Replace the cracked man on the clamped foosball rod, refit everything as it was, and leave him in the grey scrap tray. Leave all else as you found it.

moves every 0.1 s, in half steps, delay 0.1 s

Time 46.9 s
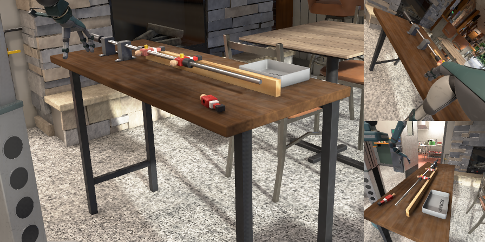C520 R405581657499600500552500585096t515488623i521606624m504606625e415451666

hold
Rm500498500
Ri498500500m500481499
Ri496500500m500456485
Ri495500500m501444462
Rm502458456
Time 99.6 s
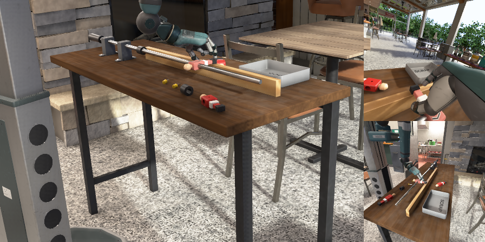C520 R517591646536583543591478465029t515516624i515578626m507543574e475467631

R554504400518536502500
R554504400518534502500t500501500i500498500
R554504400519534500500t500505499i501494499m500500499
R554504400519532500500t500510499i501490499m500500497
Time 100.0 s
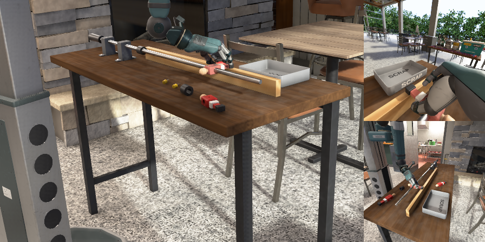C520 R528592626546577544580486441027t515517624i515576625m507543574e476469617

R553504402517532499500t501514498i502487498
R552504403517530499500t500498500i500501500m500500502
R547504412517528499500i499506501m500500502
R540504423515524499500t499492501i499508501m500500503
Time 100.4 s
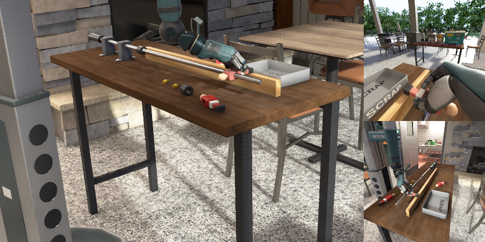C520 R540592607555571543565495424021t516521624i516571625m507543573e476472607

R533502437511518499500t499497501i499504501
R528502452507514498500t500500501i500499500
R524504476504506499500t500506499i500494499m500500499
R520508496t501511498i501489498m500500497
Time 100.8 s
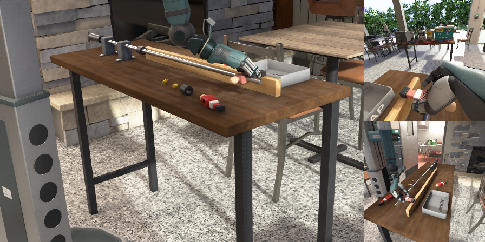C520 R546593598560568542557500418024t515519625i515573625m507543574e475474602

R512506502t501515497i502487497
Rt501514498i502489498m500500497
Rt501514497i501492498m500500497
R503504499t501514497i500495499m500500497
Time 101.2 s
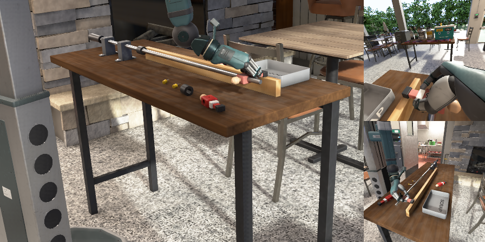C520 R548593599560568542558500418013t515524624i517561623m507543570e475475602

Rm500500497
Rm500500497
Rm500500497
Rt501511498m500500497
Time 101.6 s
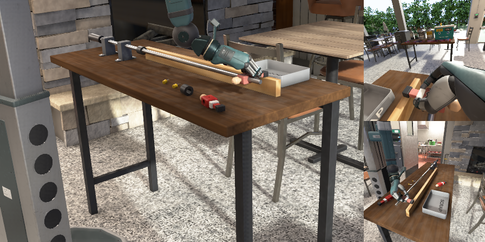C520 R548594598560568542558500418012t516526623i516562623m507544566e475475602

Ri501494499m500500497
Ri501493498m500501498
R503502499t500510498i501494498
R514502482496500505500t500509498m500501499
R531502462492500510500t500508499i500495499
R540500448492500512500
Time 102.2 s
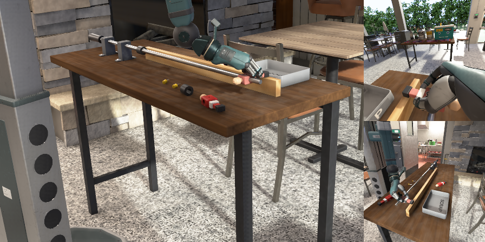C520 R550593596559570541558500418012t515526624i517563624m507545563e475475601

R544500443492500512500t500507499i500496499
R545500439490500511500
R544496443490498511500t501510498i501493498
R535476463490494511500
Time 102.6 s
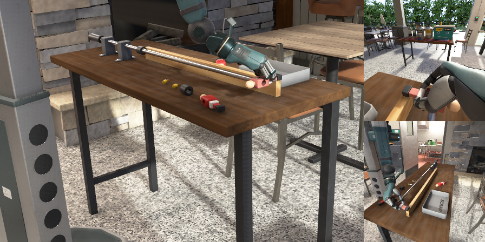C520 R558593584552577537558500418013t515526624i516563624m507545563e474477596

R526454490490490511500
R519436533486480512500t500507499i500494499
R514434574483470513500t500503500i500497500
R517454604481464513500i500498500m500500502
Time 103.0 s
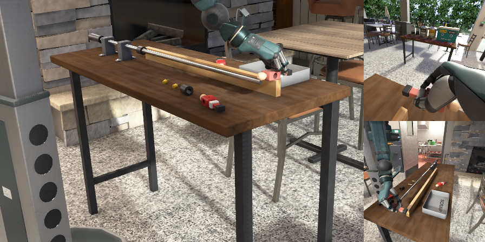C520 R563584586542584535566498425012t515527624i516564624m507545563e474466599

R520480620481460513500
R519496628481458513500t500504499i501496499m500500503
R521496631481458513500t500505499i501495499m500500501
R520496633481458513500t500506498i501493498
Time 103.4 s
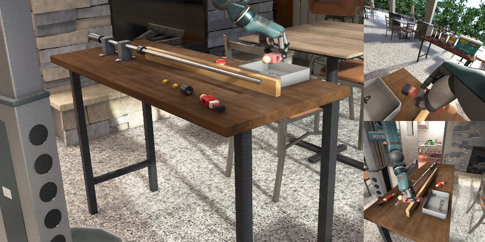C520 R566580610524592532585496447013t515526624i516564625m507545565e476463612

R518500632482458511500i501492498m500500498
R517512630482460509500t501508498i501491497
R517526621483462507500
R514550593485470506500t501510498
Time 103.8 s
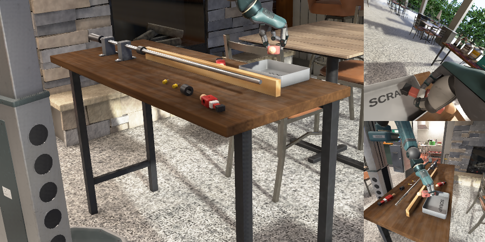C520 R569582635508597524597498475012t514526624i516563624m507545564e476470624

R509570564490478505500i501492498
R503572537495488503500
R501560521497492501500
R501546509498496499500
